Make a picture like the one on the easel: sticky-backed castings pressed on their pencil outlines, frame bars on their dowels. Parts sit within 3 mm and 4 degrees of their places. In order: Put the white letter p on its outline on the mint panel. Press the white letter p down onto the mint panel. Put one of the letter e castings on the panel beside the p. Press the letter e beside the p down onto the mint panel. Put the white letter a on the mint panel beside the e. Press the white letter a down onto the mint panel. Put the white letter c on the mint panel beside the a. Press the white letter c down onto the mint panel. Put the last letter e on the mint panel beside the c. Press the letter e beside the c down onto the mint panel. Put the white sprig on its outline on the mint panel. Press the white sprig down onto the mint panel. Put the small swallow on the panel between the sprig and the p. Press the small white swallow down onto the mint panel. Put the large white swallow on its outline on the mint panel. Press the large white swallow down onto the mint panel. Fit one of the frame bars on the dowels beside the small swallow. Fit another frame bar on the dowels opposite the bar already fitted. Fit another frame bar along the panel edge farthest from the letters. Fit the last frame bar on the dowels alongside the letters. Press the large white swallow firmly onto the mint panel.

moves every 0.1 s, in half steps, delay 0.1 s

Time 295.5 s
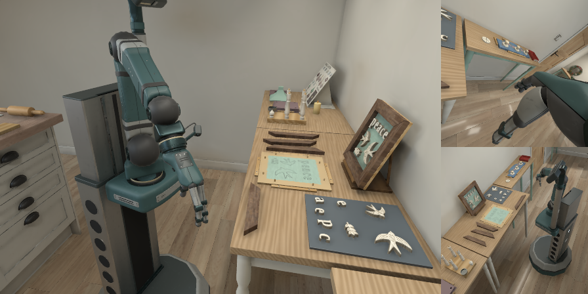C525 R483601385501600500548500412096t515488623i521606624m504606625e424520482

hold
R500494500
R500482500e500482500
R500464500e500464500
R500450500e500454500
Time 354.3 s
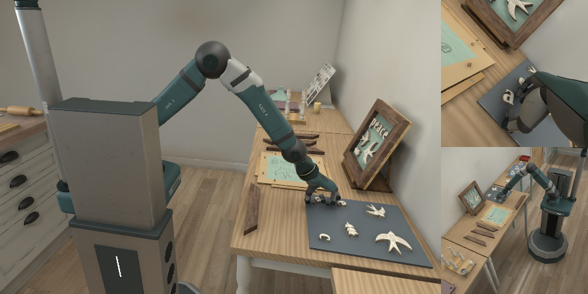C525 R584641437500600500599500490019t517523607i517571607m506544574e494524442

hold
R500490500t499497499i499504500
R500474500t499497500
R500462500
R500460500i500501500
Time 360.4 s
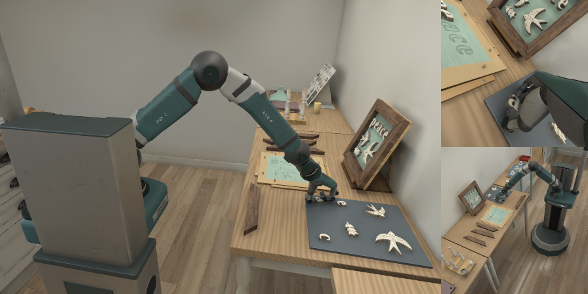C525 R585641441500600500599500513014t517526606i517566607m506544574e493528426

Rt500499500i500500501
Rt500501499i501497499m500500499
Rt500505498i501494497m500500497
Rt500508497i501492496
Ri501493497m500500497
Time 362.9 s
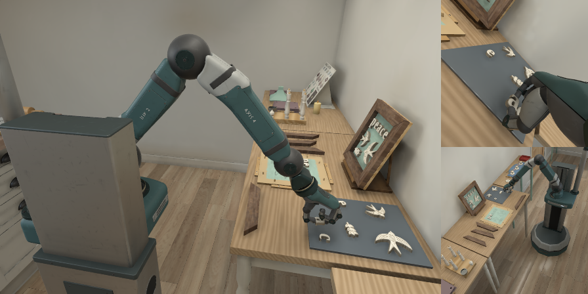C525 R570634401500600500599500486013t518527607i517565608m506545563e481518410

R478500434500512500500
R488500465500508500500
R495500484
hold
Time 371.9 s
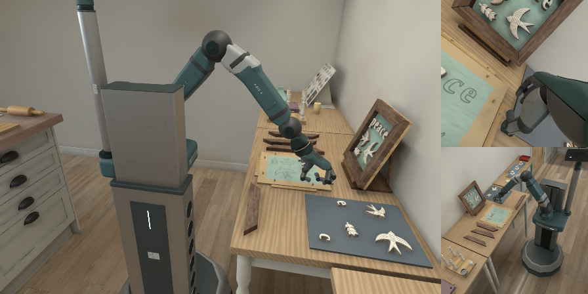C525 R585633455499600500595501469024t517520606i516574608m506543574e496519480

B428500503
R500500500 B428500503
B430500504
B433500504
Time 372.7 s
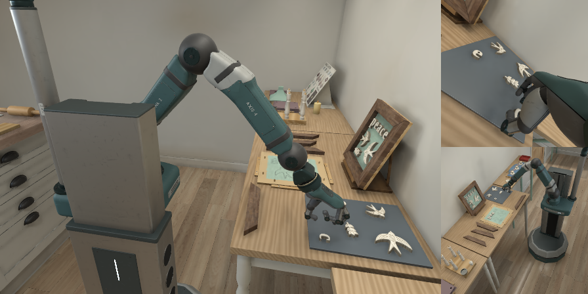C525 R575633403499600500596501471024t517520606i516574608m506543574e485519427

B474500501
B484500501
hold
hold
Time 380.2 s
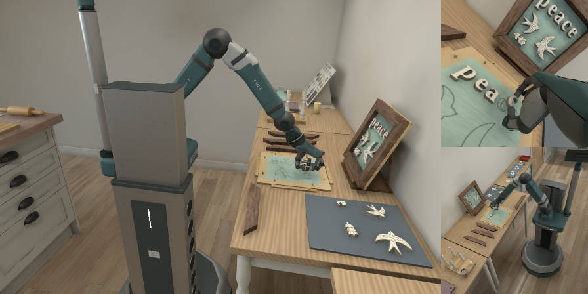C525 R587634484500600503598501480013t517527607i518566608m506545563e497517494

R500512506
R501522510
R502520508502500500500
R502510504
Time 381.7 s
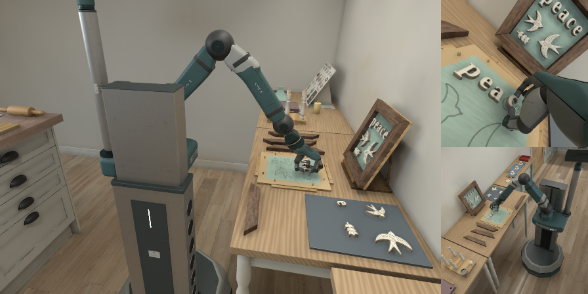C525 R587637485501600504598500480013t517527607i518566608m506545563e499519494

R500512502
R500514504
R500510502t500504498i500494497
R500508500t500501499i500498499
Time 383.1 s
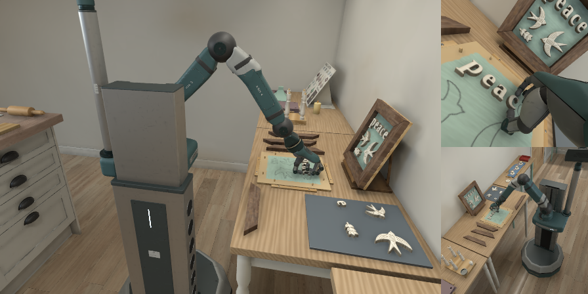C525 R587640486501600504598500480021t517522607i518572608m506545564e501520494

R498480502m500499503
R494480504i499500500m500499506
R483486511500498502500m500500506
R473494518t500501500m500500506
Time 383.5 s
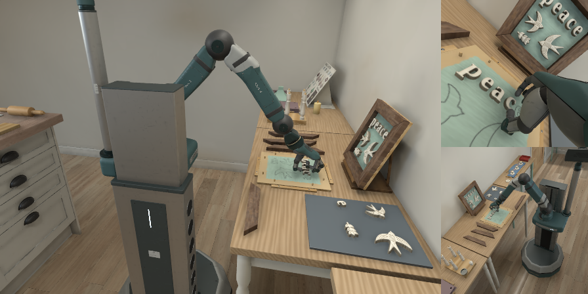C525 R586637486501600504598500481021t517522607i517572608m506544568e498518494

R477504517500498500500m500500505
R485512509
R496514504m500500502
R498514502
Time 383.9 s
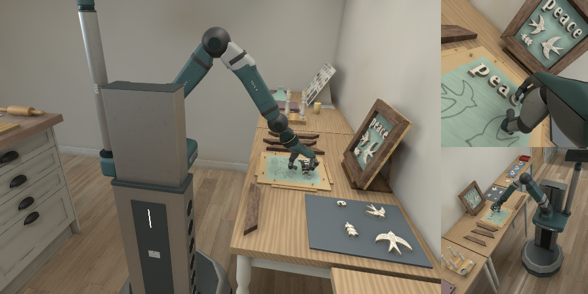C525 R582637489501600504598500482020t517522607i517572608m506544573e497517495

R500512502
hold
R498508502
Ri500501503
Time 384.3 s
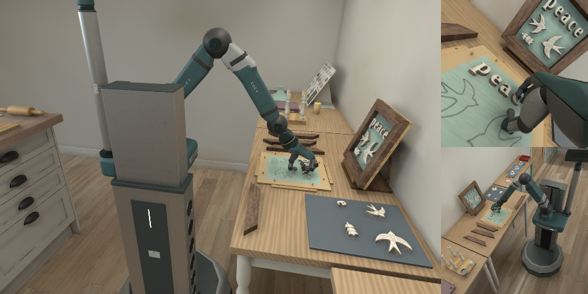C525 R582638489501600504598499482019t517523607i517571606m506544574e497517495

R498504502
R500488502
R504472502500498502500i499501503
R525468509498494502500i499501501
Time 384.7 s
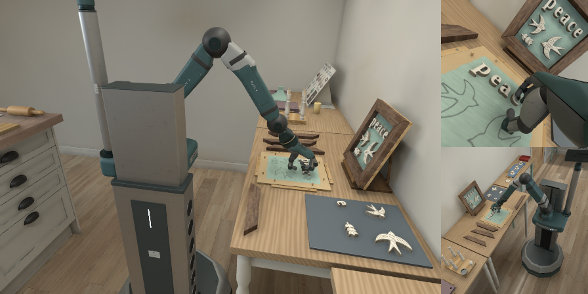C525 R582637489501600504598500482020t517523607i517572609m506544574e497517495

R547476517496490502500t499497500i499503499
R575490524496488502500
R589496527496486500500i500502499
R577500526496488500500t500499500
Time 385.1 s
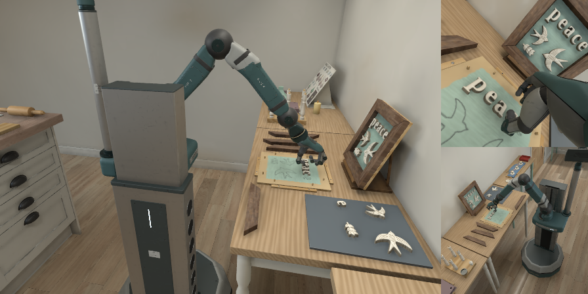C525 R593633492499600502599501489023t516520607i516574608m506544574e499518497

R553500519498492500500
R525498509498496498500
R510498505
hold
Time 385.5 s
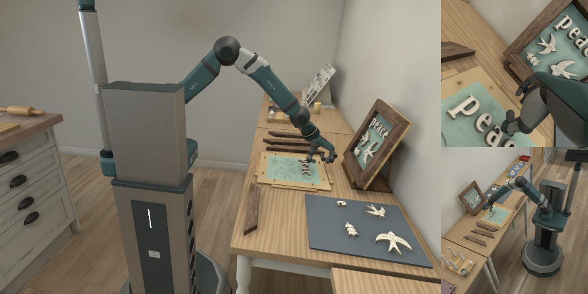C525 R603632496500600500600500494024t516520607i516575608m506544574e506524498

R500500502500500500500
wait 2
B499500499
B494500500
B483500500
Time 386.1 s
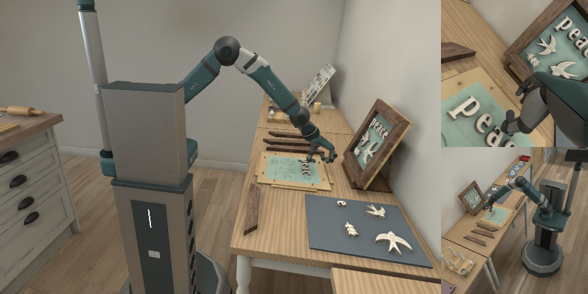C525 R603632496499600500600500494024t516520607i516575608m506544574e506524498

B469500501
B456500501
R498500498 B447500502
B440500502
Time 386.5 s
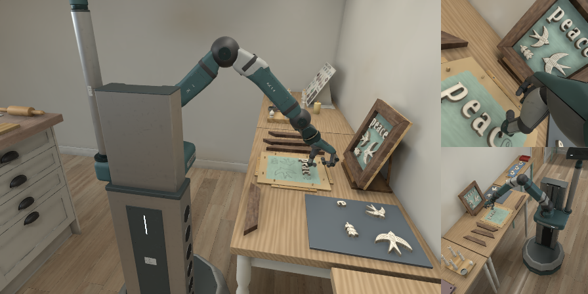C525 R600632485499600500600501494024t516520607i516575608m506544574e503524487

B434500503
B431500503
B431500503
B435500502
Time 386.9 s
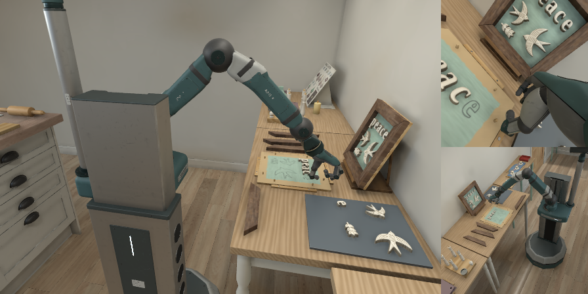C525 R594632457500600500600500495024t516520607i516575608m506544574e496524455

B441500502
B449500501
B459500501
B470500501
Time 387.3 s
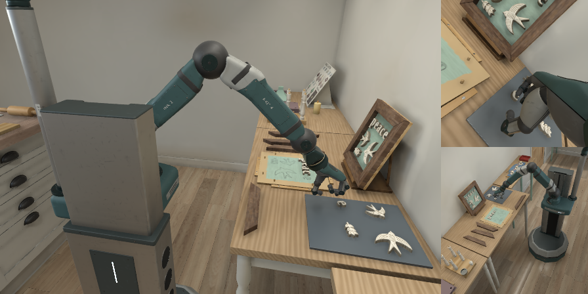C525 R590632437500600500600500495024t516520607i516575608m506544574e493524438

B484500501
hold
hold
hold
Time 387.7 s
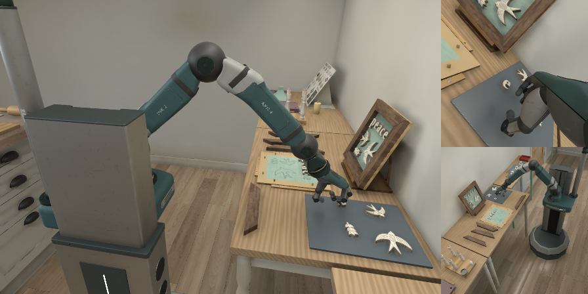C525 R588632429500600500600500496024t516520607i516575608m506544574e491524430

hold
hold
hold
R516500503
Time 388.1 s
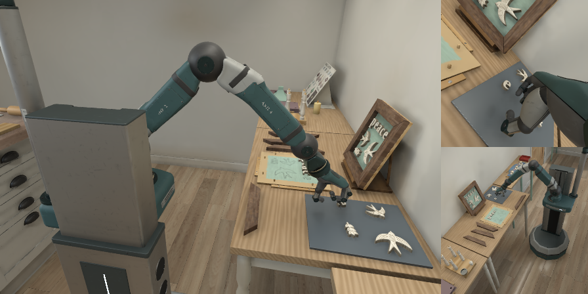C525 R588633430500600500600500496024t516520607i516575608m506544574e491524430

R532500506500498500500
R549500510
R557500512500498500500
R549500510500498500500
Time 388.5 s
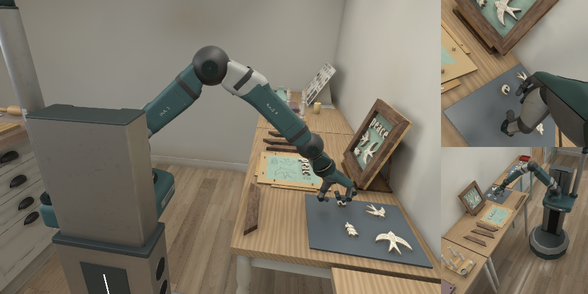C525 R595633431499600500600501497024t516520607i516575608m506544574e496529431

R534500506
R516498503
R506498500
R502500500
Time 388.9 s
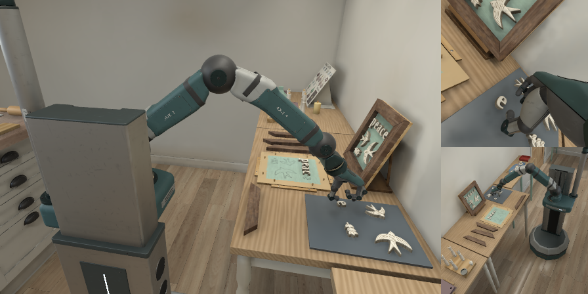C525 R601633432499600500600501497024t516520607i516575608m506544574e499532431

hold
hold
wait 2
R501506512500498498500
R500516522
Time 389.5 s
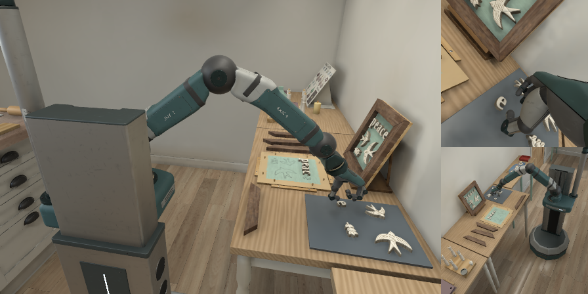C525 R602633432499600500600501497024t516520607i516575608m506544574e499532431

R501526520
R501530512500498500500
R500528506
R500524504
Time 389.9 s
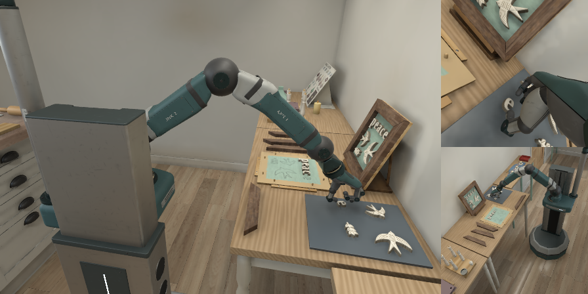C525 R602637435500600500600500499024t516520607i516575608m506544574e501534433

R500516502
R500506500
hold
Rt501505500i501495500
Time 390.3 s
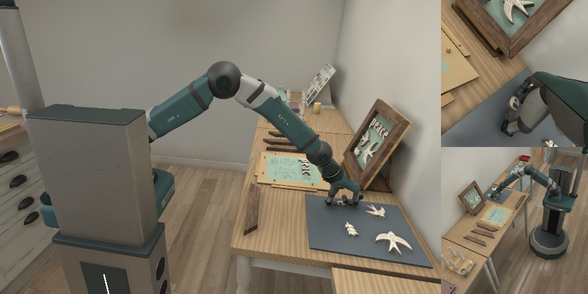C525 R602640436500600500600500499024t516520607i516574608m506544574e502536433

Ri501490500
Ri501495500
Ri500495500
Rt500502500i500497500
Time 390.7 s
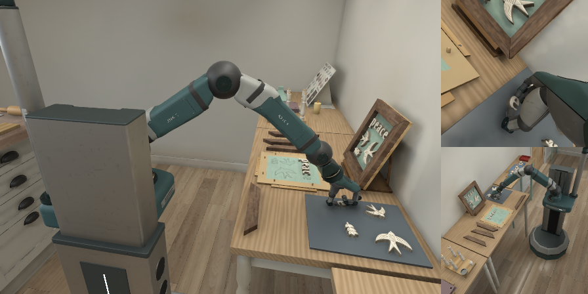C525 R602640436500600500600500499016t517524607i517567608m506544574e502535433

Rt499498500i500499500
Rt499500499i500498499
Rt500503498i501495498m500500497
Rt501509497i502491496
Rm500500497
Rt501508498i502491497m500500497
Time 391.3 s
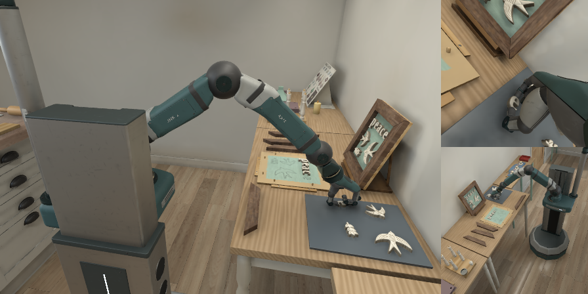C525 R602640436500600500600500499013t517526606i518565607m506544572e502536433

Rt500507498i501492497m500500497
Rm500500497
Rt500506497m500500497
Rm500500497
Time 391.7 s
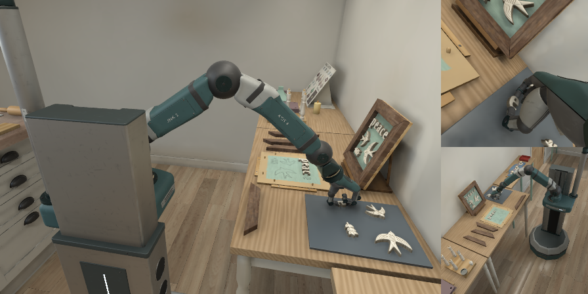C525 R602640436500600500600500499013t517526607i518565608m506544568e502535433

R500500500t500504498i501493497m500500497
R500498500m500500497
R500496500m500501498
Rm500501498
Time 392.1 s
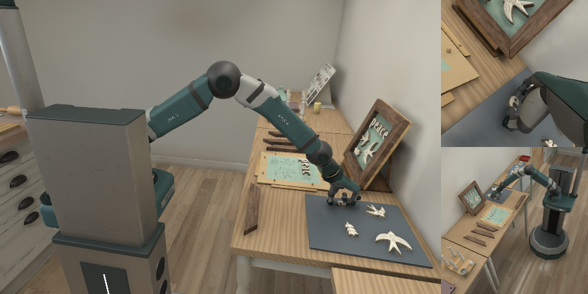C525 R602640436500600500600500499013t517527607i518565608m506544565e502535433

R498484498
R496470498i501494497
R485464489500502500500t500503498
R466476476500504500500
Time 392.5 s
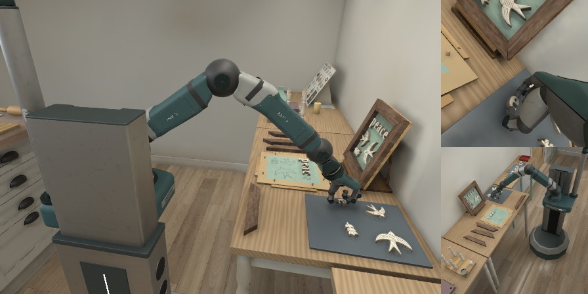C525 R601636436500600500600500499013t518527607i518565608m506545563e499532432

R443490458500508500500
R420498444500510500500
R406498433500514502500
R403498431500514502500
